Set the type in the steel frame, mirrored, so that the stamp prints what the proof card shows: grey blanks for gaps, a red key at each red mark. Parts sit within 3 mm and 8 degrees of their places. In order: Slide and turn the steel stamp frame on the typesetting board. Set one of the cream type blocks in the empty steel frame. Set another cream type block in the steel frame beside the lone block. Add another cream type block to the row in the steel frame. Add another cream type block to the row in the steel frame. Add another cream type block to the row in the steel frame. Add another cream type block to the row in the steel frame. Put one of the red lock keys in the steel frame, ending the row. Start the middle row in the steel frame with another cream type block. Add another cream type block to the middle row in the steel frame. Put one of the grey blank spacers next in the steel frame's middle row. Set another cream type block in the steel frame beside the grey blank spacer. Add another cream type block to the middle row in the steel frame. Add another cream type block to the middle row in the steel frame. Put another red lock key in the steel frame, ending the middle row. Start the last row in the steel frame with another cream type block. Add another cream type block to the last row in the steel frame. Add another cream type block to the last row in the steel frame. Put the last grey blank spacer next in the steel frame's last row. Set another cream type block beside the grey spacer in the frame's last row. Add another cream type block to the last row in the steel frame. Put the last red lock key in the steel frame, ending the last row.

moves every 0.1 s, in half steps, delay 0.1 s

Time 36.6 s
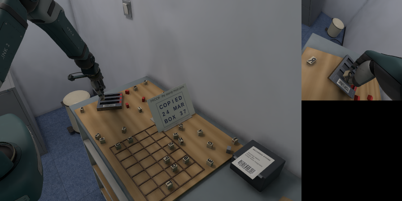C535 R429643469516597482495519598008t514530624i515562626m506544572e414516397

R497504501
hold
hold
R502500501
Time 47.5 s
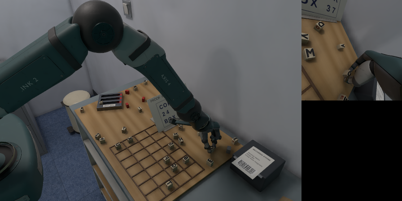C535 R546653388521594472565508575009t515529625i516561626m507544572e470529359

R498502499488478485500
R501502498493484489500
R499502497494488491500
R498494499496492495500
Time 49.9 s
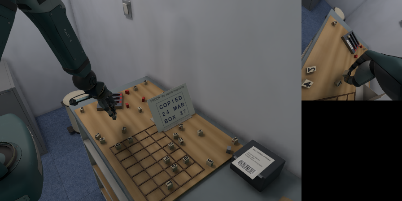C535 R448638432532594486495517598009t515529625i516561626m507544572e422501380

R434514628497480505500
R439516624498484503500
R447516615500486504500
R456514597501490503500
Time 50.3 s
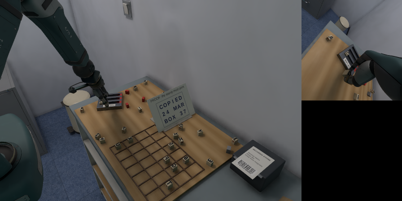C535 R436641459531594487481519596009t515529625i516561626m507544572e417510392

R468512577502492501500
R481510549
R492508528500498500500
R497506512
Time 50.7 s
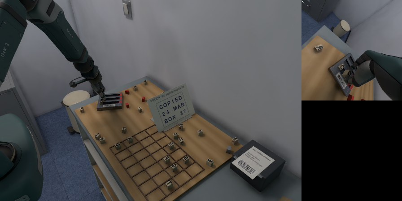C535 R433643468531594488478519596009t515529625i516561626m507544572e415516397

hold
R499500502
hold
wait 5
R502508501499510506500
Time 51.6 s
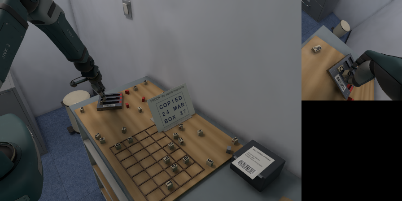C535 R433644469531595488478519596009t515529625i516561626m507544572e415516397

R502514504496518510500
R500516504495514508500
R496514502495506504500
R496510500
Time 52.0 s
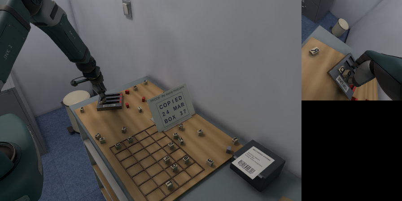C535 R433646469524596483485520597009t515529625i516561626m507544572e415519399

R496508500
hold
R498502503
R498502499508500498500
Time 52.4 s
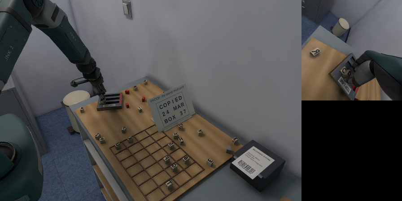C535 R432648470524596483485521597009t515529625i516561626m507544572e415520400

R499504494518502497500
R496506491524502496500
R496508491524502496500
R497506493517500496500
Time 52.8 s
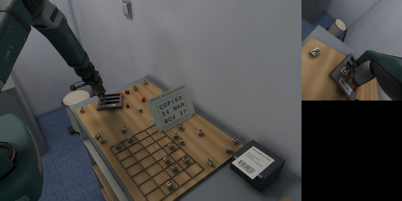C535 R431649469526596497487507599009t515529625i516561626m507544572e415519399

hold
hold
hold
Rt500502500i500499500
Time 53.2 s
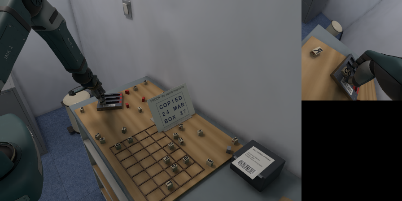C535 R431649469527596500487504599009t515529625i516561626m507544572e415519399

Rt500501500i500500501
Rt500498500i500502500
Rt500495500i500504500
Ri500504499
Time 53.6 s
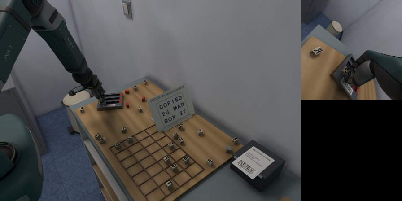C535 R431649469527596500487504599013t515526625i516564626m507544572e415519399

Rt500498500i500504500
Rt500501500m500500501
hold
Ri499501500m500500502
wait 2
R502484501499502502500
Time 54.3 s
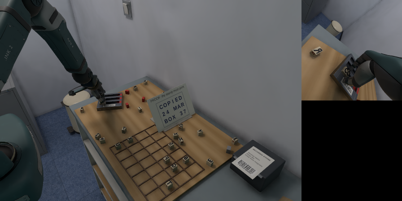C535 R431649469527596500487504599015t515526625i515567626m507544574e415519399

R508468505500506504500
R531466522501518510500
R558472539502530515500
R585482553501544522500
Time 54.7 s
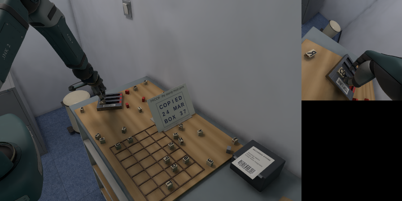C535 R437643473521598497499503600015t515526625i515568626m507544574e417517398

R601488561502554527500
R609496559504558528500
R611500553505558529500
R603506543506550525500
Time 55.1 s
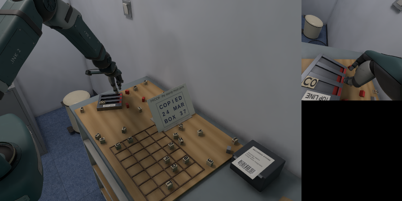C535 R457642485498600495537506593015t515526625i515568626m507544574e427527400

R591510536505542518500
R576512526504530512500
R558512520502522508500
R538514512502512504500
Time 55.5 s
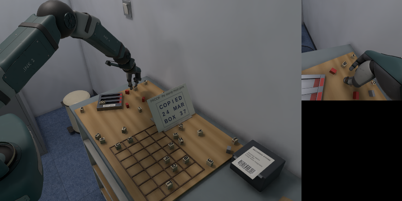C535 R471644491487599498556509582015t515526625i515568626m507544574e435538402

R520514506502506501500
R509508501
R504504500
hold
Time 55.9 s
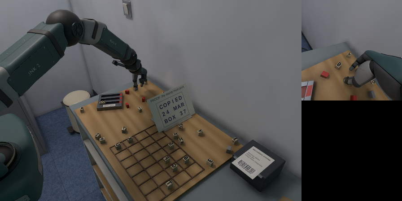C535 R475646492485599499559509580015t515526625i515568626m507544574e436541403

hold
hold
R501496510500490493500
R502492520500478486500
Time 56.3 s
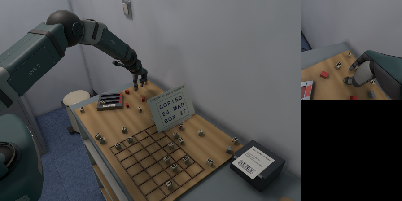C535 R476646494489599499556507583015t515526625i515568626m507544574e436541403

R505492534498462473500
R506494544498446461500
R503498552497430448500
R502500553496422439500
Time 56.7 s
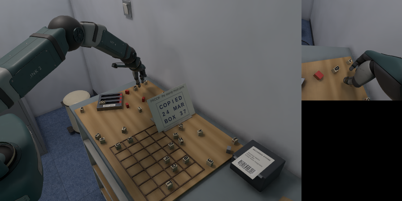C535 R478645501514599498525499597015t515526625i515568626m507544574e434547405

R504504550494428437500
R505506545495438445500
R503506540495452455500
R503506533498466466500
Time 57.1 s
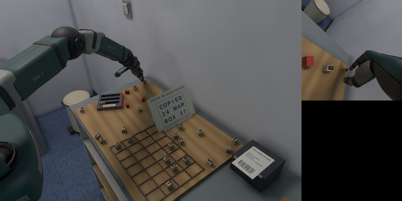C535 R480645511550586509479502598015t515526625i515568626m507544574e432555408

R507506523499480478500
R505506515500490488500
R505504508500496496500
R502502504
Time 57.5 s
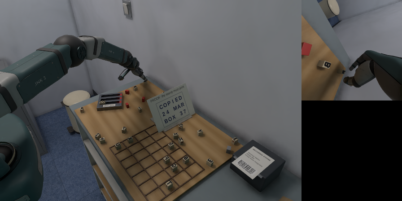C535 R481646515558580514470505595015t515526625i515568626m507544574e432560409

R502502501
hold
hold
hold
R498504499505492489500
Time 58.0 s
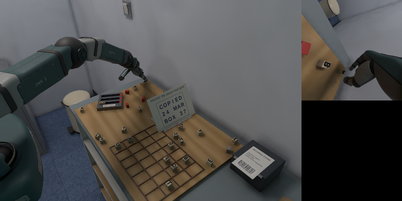C535 R481647515558580514470505595015t515526625i515568626m507544574e432561409

R498512496508484479500
R494520494510482473500
R496526495510484473500
R498530496506490483500
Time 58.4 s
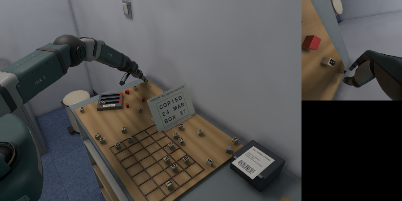C535 R481649515567570524462505592015t515526625i515568626m507544574e431560409

R498528499503496492500
R500516500
hold
hold
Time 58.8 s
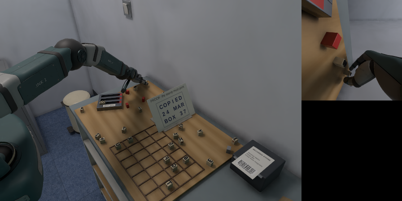C535 R481654515570565528459506591015t515526625i515568626m507544574e431563409

hold
Rt500506500i501493500
hold
Rt500506500i501493500
Rt500506500i501493500
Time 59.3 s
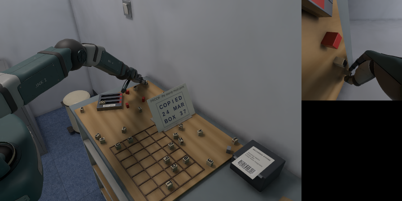C535 R481654515570565528459506591006t515531625i516561626m507544574e431563409

Rt500506500i501493500
Rt500502499i500496499
Ri500497498m500500499
Rm500500498
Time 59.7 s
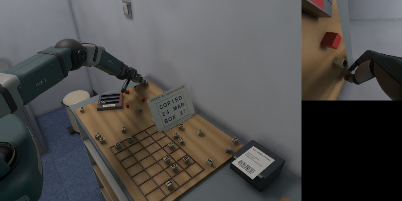C535 R481654515570565528459506591005t515532625i516559626m507544574e431563409

hold
hold
hold
R501484498
R503470492
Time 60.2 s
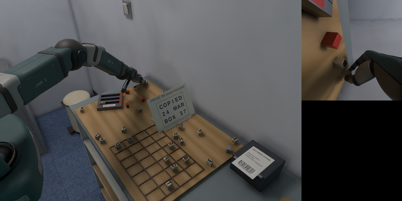C535 R481653515570565528459506591005t515532625i516559626m507544573e431562409

R517468466500504500500
R529480438500508500500
R535494430500510500500
R531508439500508500500
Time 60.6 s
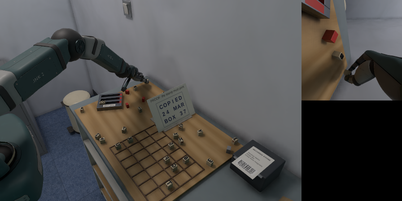C535 R485648507571565526462505592005t515532625i516559626m507544573e434550407

R520520461
R512524481
R504522493
R501514498499502502500
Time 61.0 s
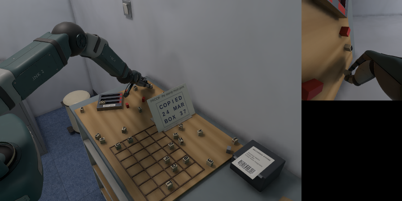C535 R488652500572565523465505593005t515532625i516559626m507544573e436551406

R500508500499504506500
R502502501497504508500
hold
hold
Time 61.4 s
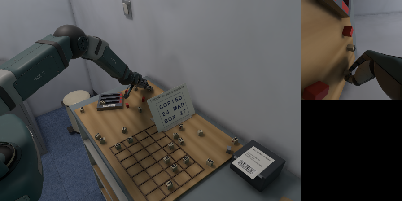C535 R488654500570568521467505594005t515532625i516559626m507544573e436552406

hold
Rt500501500i500499500
Rt500501500i500500501
Rt500498500i500502500
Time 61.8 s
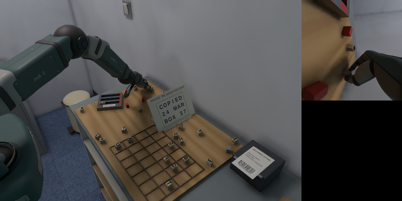C535 R488654500570568521467505594005t515532625i516560626m507544572e436552406

Rt500495500i500504499
hold
Rt500498500i499504500m500500501
hold
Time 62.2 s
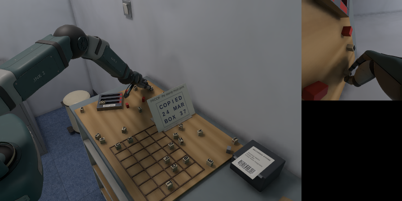C535 R488654500570568521467505594011t515528625i516563625m507544572e436552406

hold
Rm500500501
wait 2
R500484500501502503500t500497500i500504500
R500470500502506508500
R504468500506520525500
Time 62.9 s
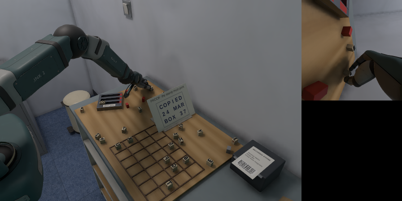C535 R488652500569569521467505594013t515527625i515567626m507544574e436549405

R508474503510536544500
R513482501516552562500
R517486499518564570500
R518488497518570573500
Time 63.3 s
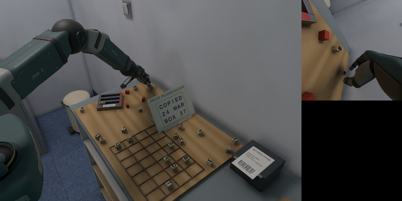C535 R489648499547588510497490599016t515525625i515569626m507544574e438547404

R518490497519572571500
R518494495517574567500
R519496493517572563500
R517498492515566554500
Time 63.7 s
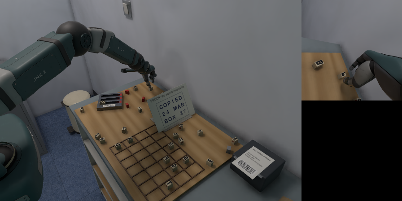C535 R491646498498599511558492581016t515525625i515569626m507544574e441550403

R517500492512556545500
R513502491509544534500
R510502492507532523500
R508500495505522515500
